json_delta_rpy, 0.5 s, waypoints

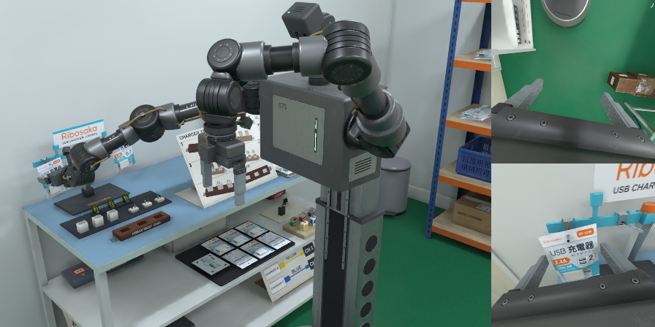R 623 -769 975, 14 -96 -25, -98 -18 11, 99. L 545 204 1232, 0 0 -100, 0 100 0, 110. Base. Camera 1120 1039 1703, -56 -74 -38, -79 61 -2

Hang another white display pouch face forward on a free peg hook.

{"right": {"position": {"x": 0.5, "y": 5.0, "z": 22.8}, "rotation": {"roll": 0.0, "pitch": 0.0, "yaw": -0.2}, "grip": 0.75}, "left": {"position": {"x": -0.4, "y": 0.2, "z": 0.1}}}
